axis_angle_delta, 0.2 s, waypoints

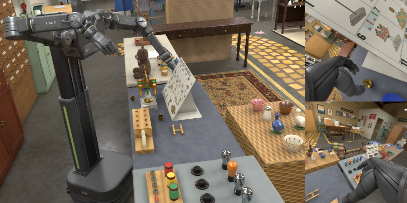R 501 -359 567, 21 44 -87, 90 -44 0, 53, tips 12 -5 104, 12 84 105, 5 37 62, -8 34 55, -18 33 50. L 459 507 74, 0 0 -100, -100 -1 0, 36, tips 13 -15 104, 20 -64 105, 6 -64 105, -8 -34 56, -18 -33 51. Base. Camera 1197 -1408 961, -40 79 -46, 91 42 -7

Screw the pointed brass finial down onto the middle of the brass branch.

right position: 0.0 0.0 0.0; gripper: 5.3; thumb: 0.0 0.0 0.0; index: -0.1 -0.1 0.0; middle: 0.0 0.0 -0.1; little: 0.0 0.0 -0.1
left position: 0.0 0.1 -3.0; rotation: 0.01 0.22 -0.98 0.4; gripper: 3.6; thumb: 0.0 0.0 0.0; index: 0.0 0.1 0.0; middle: 0.0 0.0 0.0; ring: 0.0 0.0 0.0; little: 0.0 0.0 0.0
